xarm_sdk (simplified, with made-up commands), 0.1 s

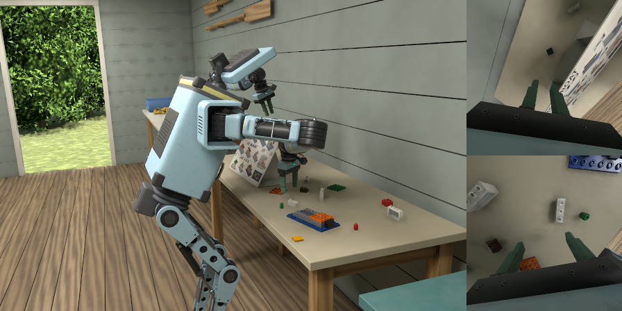R 365 -177 62, 1 0 -100, -84 -54 -1, 82. L 475 295 326, 31 1 -95, -92 -25 -30, 24. Base. Camera -365 -1718 615, 29 93 -23, 95 -31 -4
right.set_servo_cartesian([364.8, -176.7, 62.3, -179.6, -0.1, -57.0])
right.set_gripper_position(631)
left.set_servo_cartesian([474.7, 294.8, 326.3, -162.3, -4.2, -76.0])
left.set_gripper_position(188)
base.move(0.0, 0.0, 0.0)

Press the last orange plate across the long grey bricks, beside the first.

right.set_servo_cartesian([366.8, -115.7, 62.3, -179.6, -0.1, -53.0])
left.set_servo_cartesian([474.6, 294.8, 326.6, -162.3, -4.2, -76.0])
base.move(0.0, -0.1, 0.0)
